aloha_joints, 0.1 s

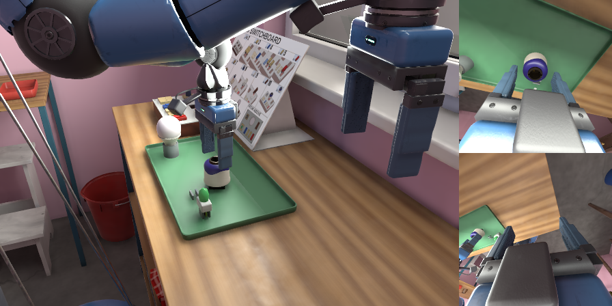R joints 9 26 89 0 -114 -9, 570 -295 279, 0 0 -100, 0 -100 0, 94. L joints -21 5 83 0 -88 40, 438 77 83, 0 1 -100, 32 -95 -1, 72. Torso joints 831. Base. Camera 356 -625 457, 14 87 -46, 99 -17 -2
[-0.374, 0.086, 1.444, -0.008, -1.528, 0.696, 0.76, 0.160, 0.452, 1.546, 0.000, -1.998, -0.160, 1.00, 0.831, 0.000, 0.000, 0.000]

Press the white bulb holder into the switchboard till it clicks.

[-0.374, 0.099, 1.355, -0.008, -1.452, 0.697, 0.76, 0.160, 0.452, 1.545, 0.000, -1.998, -0.160, 1.00, 0.831, 0.000, 0.000, 0.000]
